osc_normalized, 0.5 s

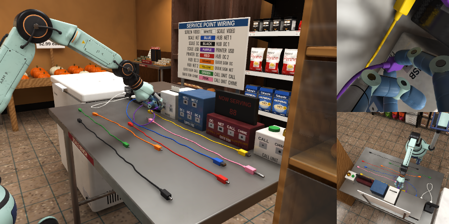R 662 3 845, 65 -1 -76, 76 -4 65, 22, tips 0 28 102, 14 3 143, -14 3 143. Base. Camera 40 -943 1153, 56 78 -28, 81 -59 1

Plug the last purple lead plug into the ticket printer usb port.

[0.094, 0.000, 0.000, 0.000, 0.000, 0.000, 0.90, 0.000, 0.000, 0.000, 0.000, 0.000, 0.000, 0.000, 0.000, 0.000, -0.002, 0.000, 0.000]
